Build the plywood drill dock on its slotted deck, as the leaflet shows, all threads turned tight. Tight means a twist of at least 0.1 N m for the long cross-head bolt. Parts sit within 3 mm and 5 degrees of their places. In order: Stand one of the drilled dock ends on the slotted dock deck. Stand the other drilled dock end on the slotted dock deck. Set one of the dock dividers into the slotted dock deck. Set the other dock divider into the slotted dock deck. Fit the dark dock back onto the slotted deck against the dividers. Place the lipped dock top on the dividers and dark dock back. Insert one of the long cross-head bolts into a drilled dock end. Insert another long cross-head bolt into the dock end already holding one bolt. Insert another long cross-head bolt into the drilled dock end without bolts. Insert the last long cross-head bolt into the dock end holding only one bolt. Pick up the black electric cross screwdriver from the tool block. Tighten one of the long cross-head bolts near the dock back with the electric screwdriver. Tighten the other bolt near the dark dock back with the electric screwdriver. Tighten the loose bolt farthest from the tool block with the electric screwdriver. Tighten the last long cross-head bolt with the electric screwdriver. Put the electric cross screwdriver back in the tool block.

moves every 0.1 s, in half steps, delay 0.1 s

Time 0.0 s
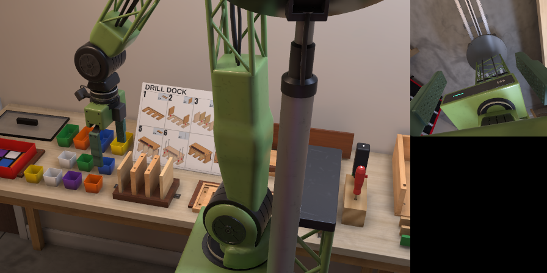C531 R442688543500600500536500593104e510535516

hold
R500502500
R500510500e500512500
R500522500e502524500
R500534500e502536498
R500542500e500542500
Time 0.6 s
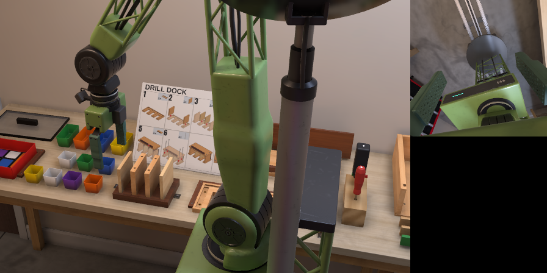C531 R442691543500600500536500593104e510539516

R500550500e493544503
R500552500e491542504
R500546500e496542501
R500540500e500542500
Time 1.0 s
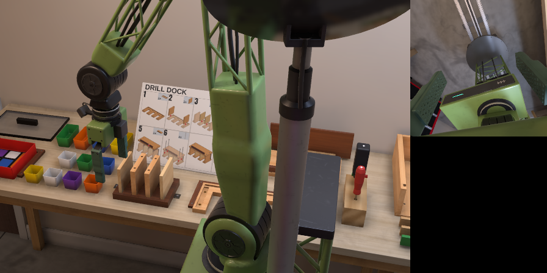C531 R442702543501600500536500593104e509549516

R500540500e500540500
R498542500e498540502
R500540500e500540500
R500538500e502540498
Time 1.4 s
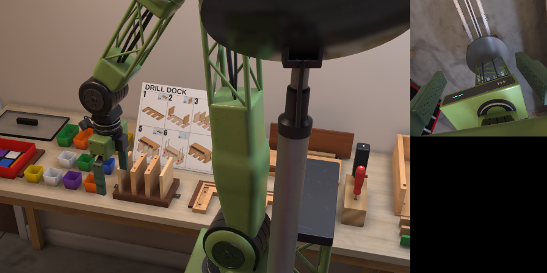C531 R442710543500600500536500593104e508555517

R500540500e502542498
R500542500e500542500
R500542500e500540500
R500542500e500540500
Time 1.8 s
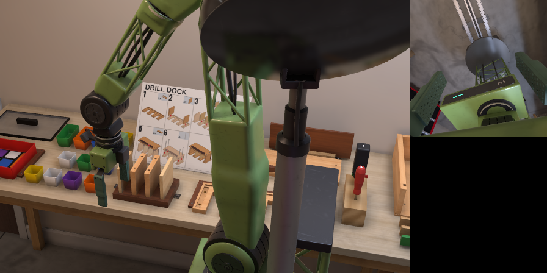C531 R442718543500600500536500593104e508564517

R500540500e502542498
R500540500e502542498
R500540500e502542498
R500542500e500542500
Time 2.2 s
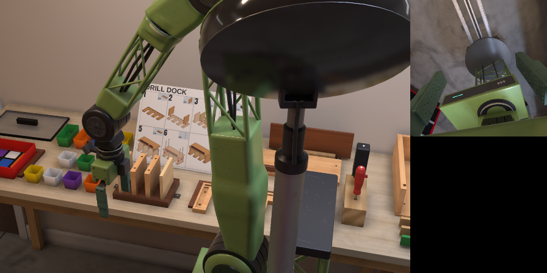C531 R442729543500600500536500593104e509576516

R500542500e500542500
R500536500e507542497
R500526500e515540495
R500514500e511524496
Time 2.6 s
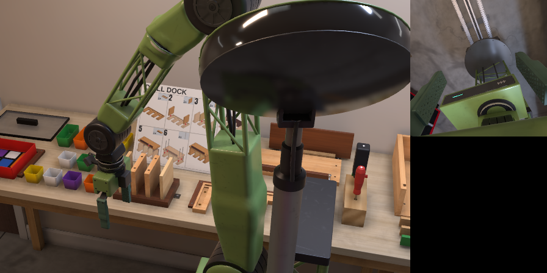C531 R442736543501600500536500593104e509582516

R500506500
hold
hold
hold
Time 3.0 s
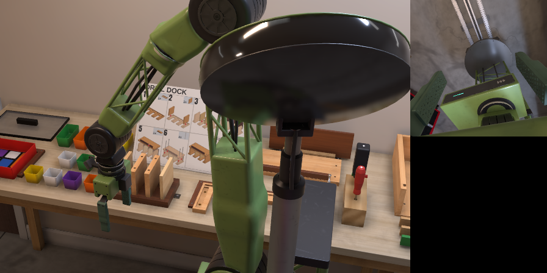C531 R442738543500600500536500593104e510585516

hold
B497500497
B490500492
B480500485
B471500478
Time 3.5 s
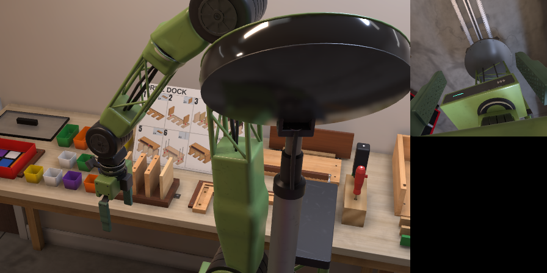C531 R445738544501600500538500593104e514585515

B463499471
B456498465
B449497460
B444495456
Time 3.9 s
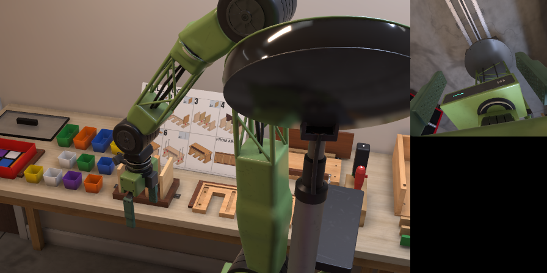C531 R462738548500600500545500589104e527585514

B439493452
B435490449
B433487447
B432484446
